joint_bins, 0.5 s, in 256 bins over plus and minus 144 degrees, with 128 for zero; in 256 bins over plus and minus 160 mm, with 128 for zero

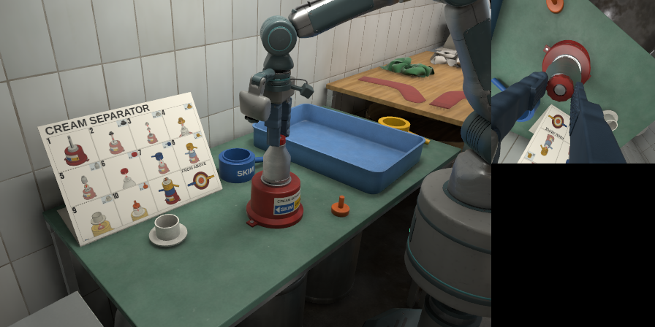R joints -36 23 91 0 66 31, 479 328 223, 0 0 -100, -9 100 0, 38. Torso joints 103. Base. Camera 36 1102 637, 50 -73 -47, -83 -56 0

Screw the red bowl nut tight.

130 129 127 128 128 178 0 128 128 128 128
